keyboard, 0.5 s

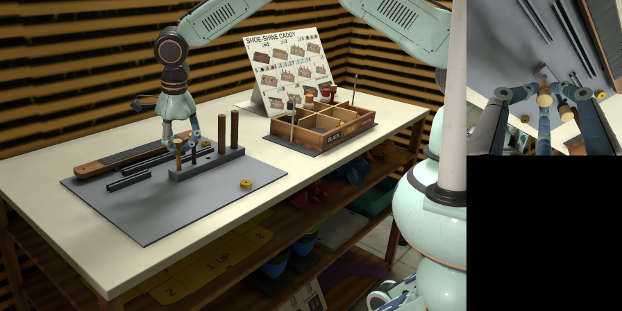R -129 429 960, 0 99 11, 39 -10 92, 19, tips 0 -18 146, 15 9 146, -15 9 146. Base. Camera 527, 1 43 91, 100 -2 0

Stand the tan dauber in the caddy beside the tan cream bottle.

> d1 r26 x15
